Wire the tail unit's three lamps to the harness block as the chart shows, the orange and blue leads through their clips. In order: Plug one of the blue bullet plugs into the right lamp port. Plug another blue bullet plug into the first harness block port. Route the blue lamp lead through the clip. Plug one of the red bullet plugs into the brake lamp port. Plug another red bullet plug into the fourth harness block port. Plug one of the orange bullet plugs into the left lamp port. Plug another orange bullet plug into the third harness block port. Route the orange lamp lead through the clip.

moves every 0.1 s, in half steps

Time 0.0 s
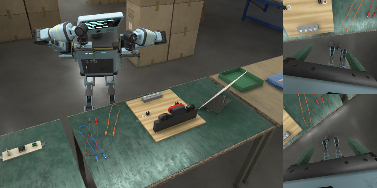C536 R413686599500600500401500486110e339652613 L488697607500600499401500486110e542663658

hold
B502498501
B506495503
B513489507
B519484511
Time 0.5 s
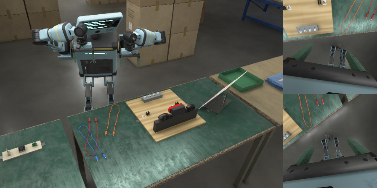C536 R412686595500600500401500484110e338652610 L487697605500600499401500484110e541663657

B525479514
B530474516
B535471518
B538468520
B540466522
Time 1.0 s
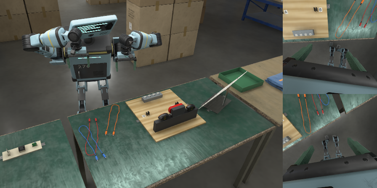C536 R407686574500600500403500478110e333652586 L481697589500600499403500478110e532663646

B541465523
B542465523
B542466522
B541467522
B538468520
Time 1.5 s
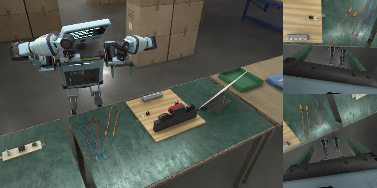C536 R403686548500600500405500469110e329652554 L476697569500600499405500469110e522663631

B534471518
B529475516
B524479514
B519484511
B513489507
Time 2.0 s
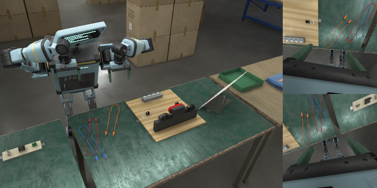C536 R402686533501600500407501464110e327652532 L474697557500600500407500464110e516663620

B506495503
hold
hold
hold
hold
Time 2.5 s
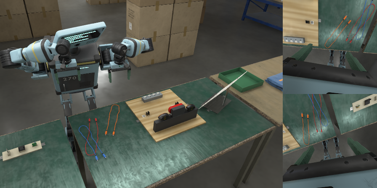C536 R402686532500600500407500464110e327652530 L474697557500600499407500464110e516663619

R497500497 L498502496500500500496
R485500495 L498510487498498499500
R471500491500498497500 L495520472496498499487
R444500479502492491500 L489536448493496496500
R420500471502488486500 L484550426488494495488
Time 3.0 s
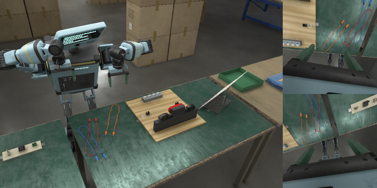C536 R396686530503600500408503462110e320654529 L473701551502600496407500463096e514664615

R401502465501482477500e377544500 L480560412487492494500
R394502464502478473500e367554510 L480566407485492493488
R392500463503476471500e374564518 L480568404485492493500
R392500463502478473500e383566529 L481568402484492494488
R401500465502480476500e403560533 L481568402482492493500
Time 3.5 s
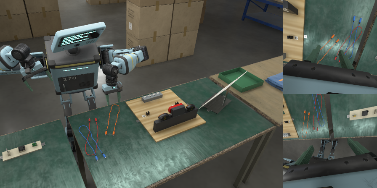C536 R364686519530595505422527444110e286670533 L467721523509598483411500455060e507668598

R410500470503480479500e420554535 L481570402484492491488
R427500474502484483500e443540530 L480568404484492491500
R443500480502490489500e461526524 L481568402484492491488
R461500485 L481568402484492491500
R474500491 L481568402485492493496e436542437
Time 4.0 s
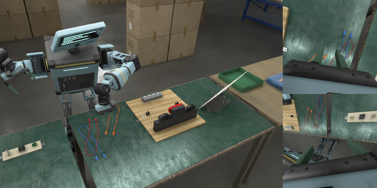C536 R348686513540591510432537437110e271679540 L461739497518594471414500449032e493677580

R488500495500500500500 L481568402485492493500e429542442
L481568405484492491500
L483568412485492490500
L486566425487492491500
L490562447488494492500
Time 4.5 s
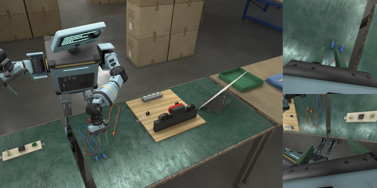C536 R347686513540591510432537437110e271680540 L456757474527588462418500442032e473692565

L496558468491496495500
L500542484
L500528494
L500512500498500499500
L500504500
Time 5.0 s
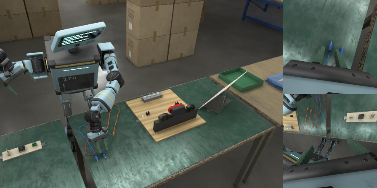C536 R347686513540591510432537437110e271680540 L456766471529587460419500441032e467700563

hold
hold
hold
L504516493500500500496
L507530485500500500495
L506534487
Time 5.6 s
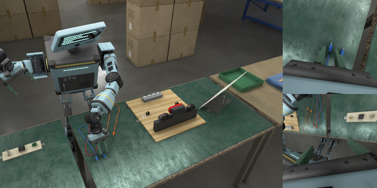C536 R347686513540591510432537437110e271680540 L457769469529587460419500441027e465703563

L502524491500500500495
L501514496
L500506500500500500478
hold
hold
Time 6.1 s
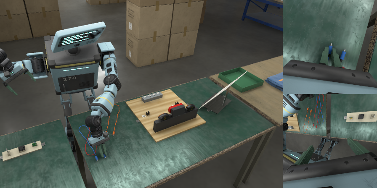C536 R347686513540591510432537437110e271680540 L457773468529587460419500441011e462706562

hold
L500498500
L500484500
L502466501e510470501
L510442516
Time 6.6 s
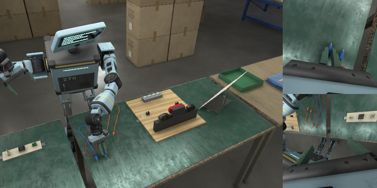C536 R347686513540591510432537437110e271680540 L458768469529587460419500441010e463703562

L517426536500502500500
L529438559
L534464577500502500500
L541482590500504500500e595448555
Re497496503 L548486601e594452565
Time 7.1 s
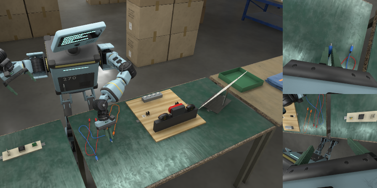C536 R347686513540591510432537437110e271680540 L466755488529586458417500444010e486687572

L552488608502502501500e589462571
L551494612504502501500e586474578
L551490610503504500500e581474587
L551490610
L553492611502502501500
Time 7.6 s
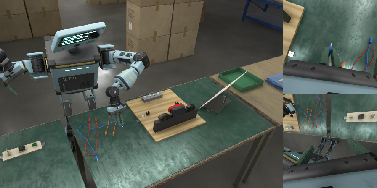C536 R347686513540591510432537437110e270680541 L480753517527586458416500446010e509679594

L555490608500504500500
L563494601500504500500
L575498593e555530621
L589504581503502500500
L600510562501504498500
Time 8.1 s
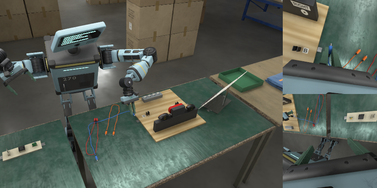C536 R347686513540591510432537437110e270679541 L498752540526587457415500448010e525684626

L608516540500504500500e520548596
L615520522500502500500
L611522506500502500500
L602524492500504500500
L584524479
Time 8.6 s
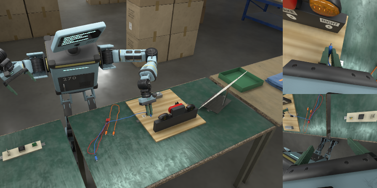C536 R347686513540591510432537437110e270679541 L530758544524587457413500451010e528693643

L561522468
L541516464
L522512471e499496470
L509508484e499494483
L502502494e500498494
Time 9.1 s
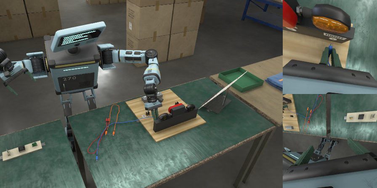C536 R347686513540591510432537437110e270679541 L538762537524587456413500451010e528693636

Le502500501
hold
hold
hold
L500500500500502500500
L501500498
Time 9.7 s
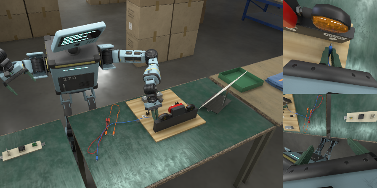C536 R347686513540591510432537437110e270679541 L538762538524587456412500452010e528693636

L503500490
L504498483
L507498482
L507498482
L510498482
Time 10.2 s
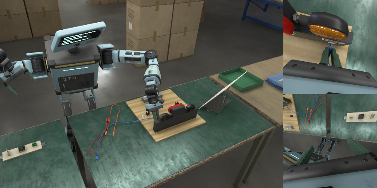C536 R347686513540591510432537437110e270679541 L539761534524587456412500452011e527693632

L510500482
L513500479
L514500478498500499500
L511500481
hold
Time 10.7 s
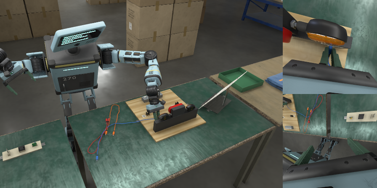C536 R347686513540591510432537436110e270679541 L540761532523588458412500452011e527693629

hold
hold
L505500494
L500500500e502496507
L500500500e502496507
